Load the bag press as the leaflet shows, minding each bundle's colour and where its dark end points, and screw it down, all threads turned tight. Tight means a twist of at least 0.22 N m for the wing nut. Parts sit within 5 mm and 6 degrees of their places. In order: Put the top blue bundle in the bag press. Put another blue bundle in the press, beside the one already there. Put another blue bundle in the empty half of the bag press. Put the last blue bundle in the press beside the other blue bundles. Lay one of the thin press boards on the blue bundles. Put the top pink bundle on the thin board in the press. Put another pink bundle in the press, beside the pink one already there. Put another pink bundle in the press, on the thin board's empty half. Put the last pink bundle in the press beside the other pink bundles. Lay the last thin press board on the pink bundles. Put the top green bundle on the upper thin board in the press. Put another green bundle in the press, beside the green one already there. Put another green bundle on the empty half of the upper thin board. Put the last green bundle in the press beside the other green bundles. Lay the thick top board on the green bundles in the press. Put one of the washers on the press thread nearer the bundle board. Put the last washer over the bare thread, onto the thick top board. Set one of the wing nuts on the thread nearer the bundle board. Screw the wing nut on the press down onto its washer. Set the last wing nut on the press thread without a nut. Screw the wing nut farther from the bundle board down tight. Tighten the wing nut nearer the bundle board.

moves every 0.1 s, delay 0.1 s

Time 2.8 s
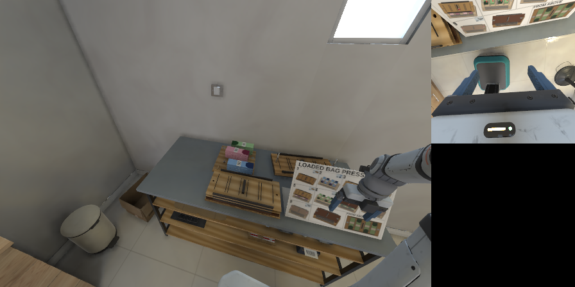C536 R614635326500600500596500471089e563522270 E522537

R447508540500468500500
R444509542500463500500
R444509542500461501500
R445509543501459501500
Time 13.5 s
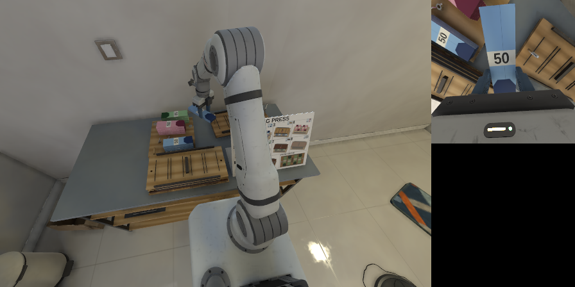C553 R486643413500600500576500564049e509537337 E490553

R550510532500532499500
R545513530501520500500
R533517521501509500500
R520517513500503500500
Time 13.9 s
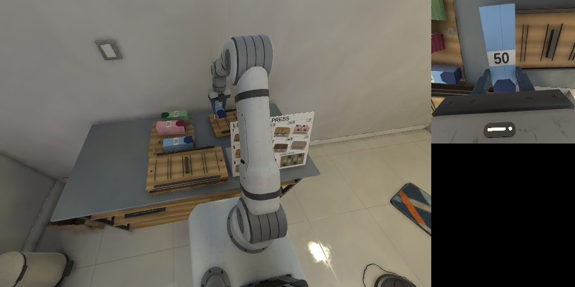C553 R503646424500600499595500531049e515542344 E490553

R508512505
hold
hold
hold
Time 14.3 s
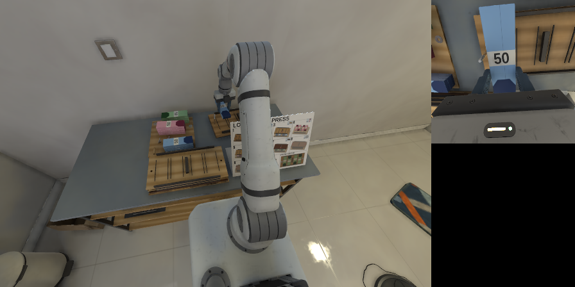C553 R509651427500600499596500528049e517546348 E490553

hold
R500511498
R501524497
R501540496
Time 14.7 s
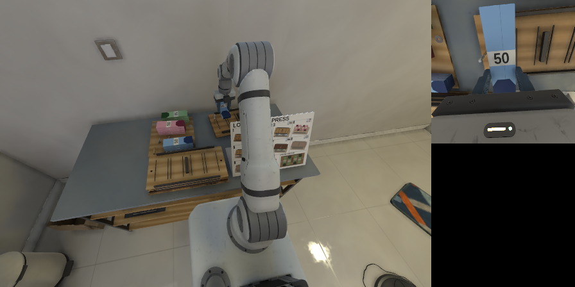C553 R509654427500600499596500528049e517547349 E490553

R501545498501500500500
R501542498
R500530499
R500515499
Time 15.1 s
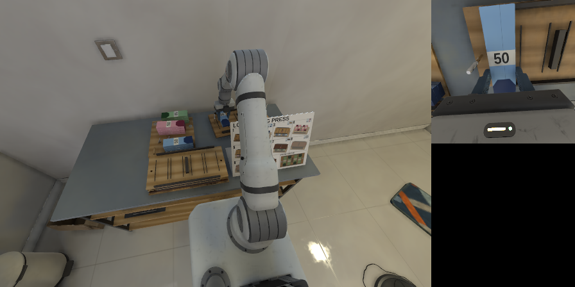C553 R509670426500600500596500528049e517554354 E490553

R500505499
hold
hold
hold
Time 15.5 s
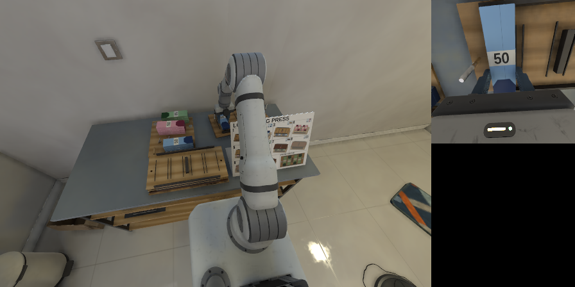C553 R509673426500600500596500528049e517554355 E490553

R500504501
R499509501500501500500
R499512501
R500510500
R501506500
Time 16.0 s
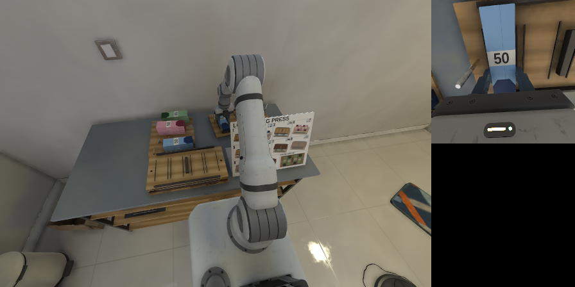C553 R509676426500600500596500527049e516556356 E490553

R500504500500500500512
R500502500
hold
hold
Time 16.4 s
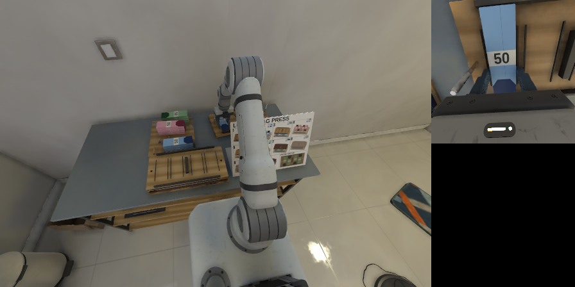C553 R509678426500600500596500528061e516558357 E490553

R500500500
hold
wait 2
R500489500
R498477499
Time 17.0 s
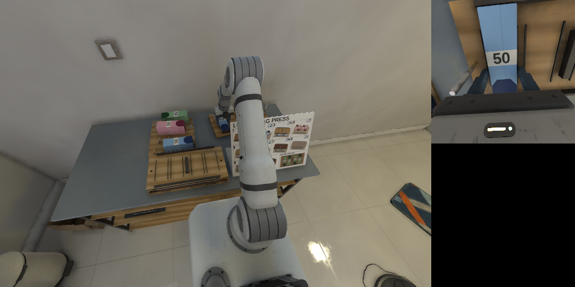C553 R509677426500600500596500528061e516557357 E490553

R490466493
R478464486500501500500
R464470478500511500500
R454479473500523500506
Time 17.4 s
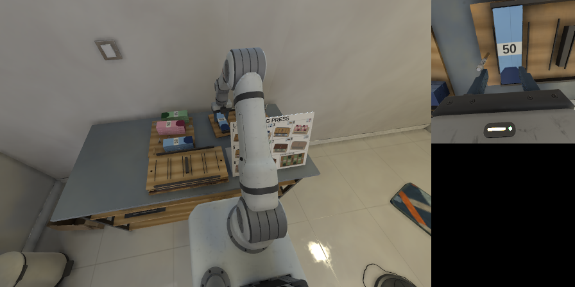C553 R501664422500600500597500523061e513548349 E490553

R449489470499536500500
R448494470499545500500
R450497470499550500500
R452498471500551501500
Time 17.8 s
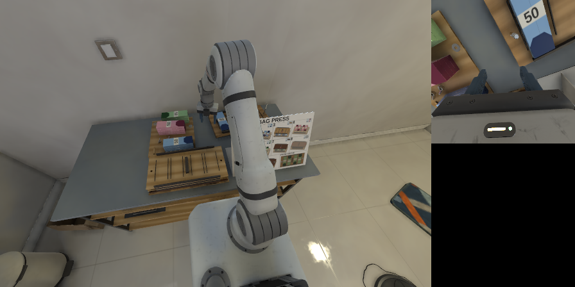C553 R483661412501600500597499475067e505544344 E490553

R453500471500552501500
R452501471500552501500
R449502470500550500500
R448504469500546500500
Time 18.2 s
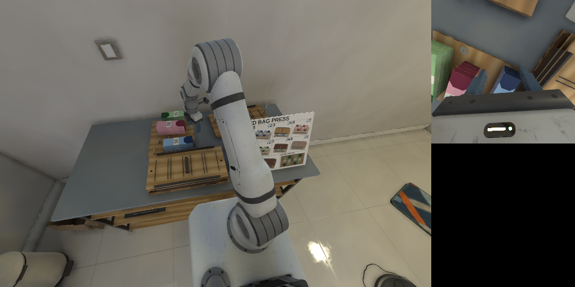C553 R461661399500600500550500413067e493541336 E490553

R450509469499535501500
R454514472500522501500
R467518479500510501500
R479519488
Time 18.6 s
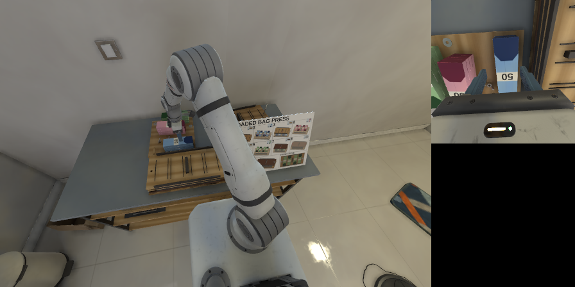C553 R443666388500600500517500401067e483544333 E490553

R492513495
R497505499500500500500
hold
hold
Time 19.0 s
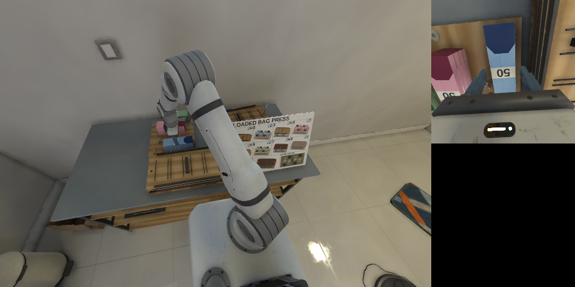C553 R441669387500600500516500401067e481546333 E490553

hold
R501505500
R502511500
R502514500
R501511500500500500481
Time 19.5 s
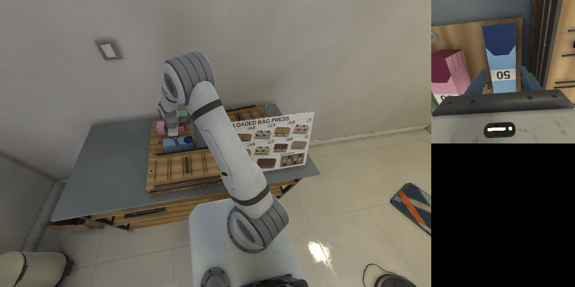C553 R442673387500600500516500401067e480547334 E490553

R500508500
hold
R500502500
hold
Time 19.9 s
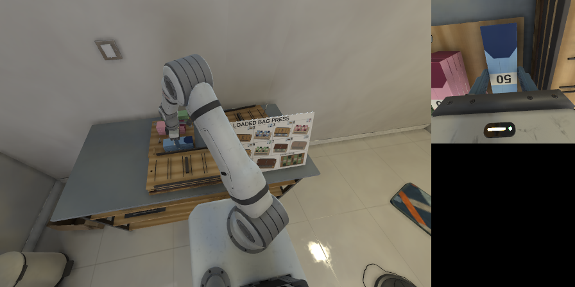C553 R442675387500600500516500401053e479549335 E490553

hold
hold
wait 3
R500489500
R500476500
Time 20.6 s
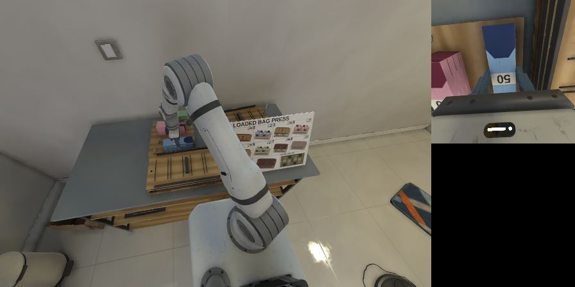C553 R442674387500600500516500401049e480548335 E490553

R504460503
R511453506500499500500
R526456516500492500500
R540466524500484500500
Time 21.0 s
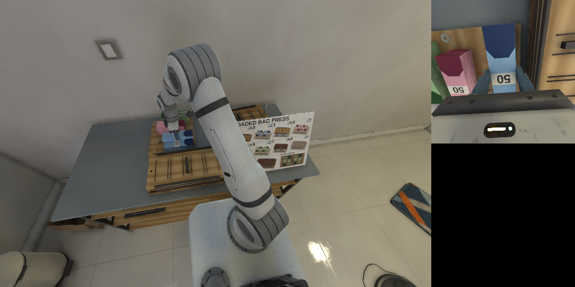C553 R444660388500600500518500402049e484542331 E490553

R551481531499475500500
R555492533500469500500
R556499534500465500500
R557499535500462500500
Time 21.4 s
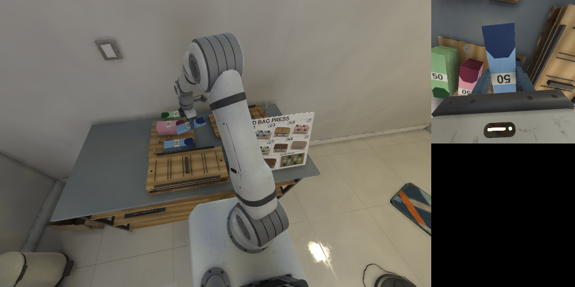C553 R467653402499600500556500417049e498538335 E490553

R557499535500460499500
R557500534501459499500
R556500534501459499500
R556500534500460500500
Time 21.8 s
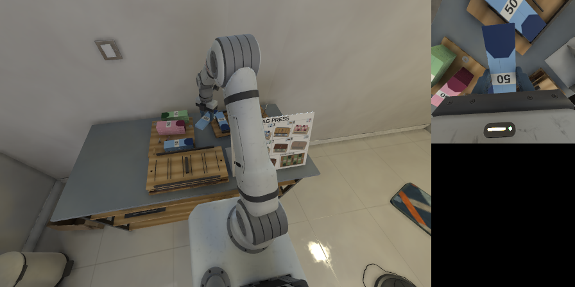C553 R490653416500600500592500460049e509541342 E490553

R556500534500461500500
R556501534501463500500
R555506533501467499500
R552515531501472499500
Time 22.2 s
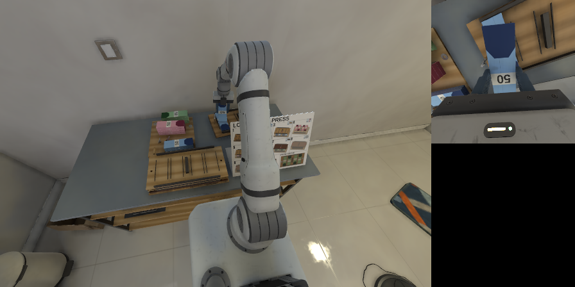C553 R512653429500600500600500509049e519547350 E490553

R542531525500481499500
R530544518500490500500
R515544509
R506534504
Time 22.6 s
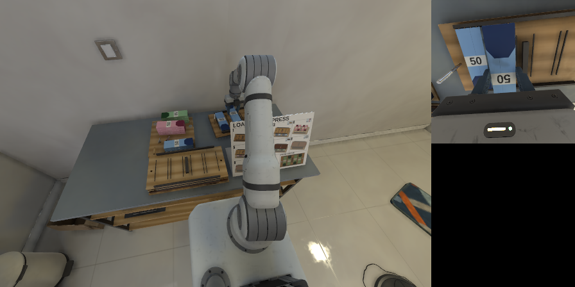C553 R526668437500600499596501527049e525559359 E490553

R501517500501500499500
hold
hold
hold
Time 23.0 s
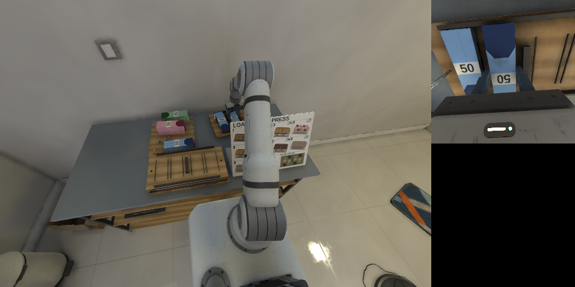C553 R526673437500600500596500527049e525562360 E490553

hold
R499505500
R499509499
R499512499
R500510499
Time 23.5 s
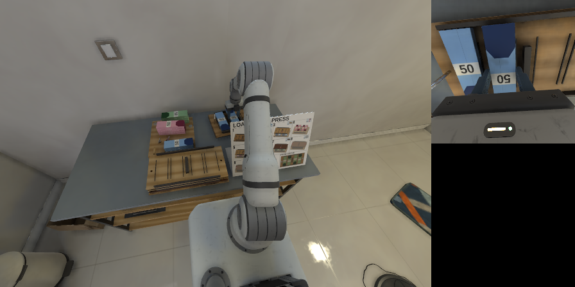C553 R526675437500600500596500527049e525563361 E490553

R500508500
R500505500500500500511
hold
hold
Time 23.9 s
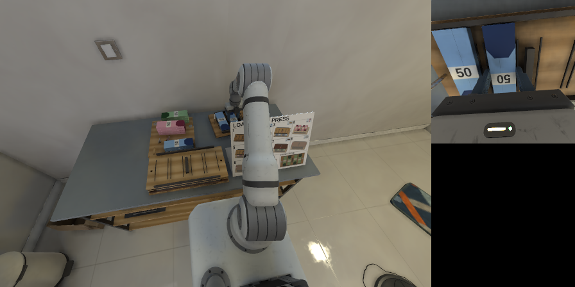C553 R526678437500600500596500527055e525565362 E490553

hold
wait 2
R500489500
R499477498
R490467489500499500500
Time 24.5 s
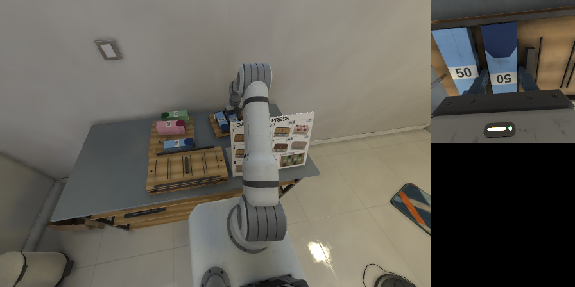C553 R526676437500600500596500527060e525562360 E490553

R479468476500497500506
R467475464500489500500
R461485456500481500500
R456494452500473500500
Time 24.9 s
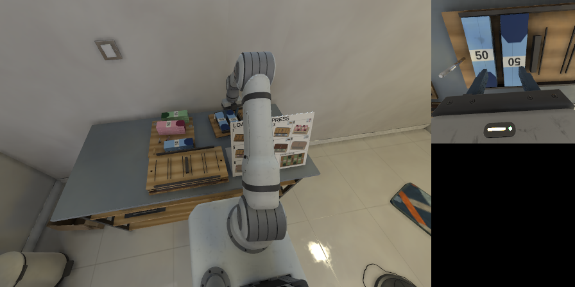C553 R516665427500600500593499536066e519549351 E490553

R454498452499469500500
R452499454499466500500
R450499458499465500500
R446500462500463500500
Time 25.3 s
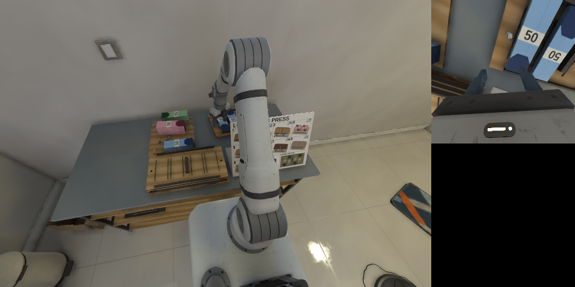C553 R498664408501600500569499572066e510540341 E490553

R443500466500463501500
R440500472499464501500
R439500476499465500500
R437502480500468500500
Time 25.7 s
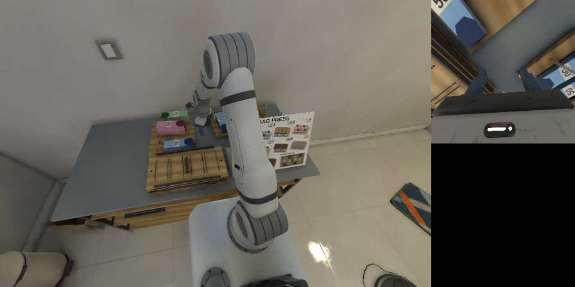C553 R478664397500600500531500595066e501538336 E490553

R437504482500471500500
R439510484500477501500
R444516486499484501500
R461522490499492501500
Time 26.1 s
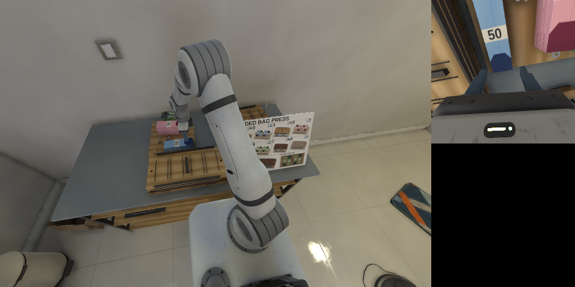C553 R450667389500600500488500599066e484543333 E490553

R478523495500497500500
R492516498
hold
hold
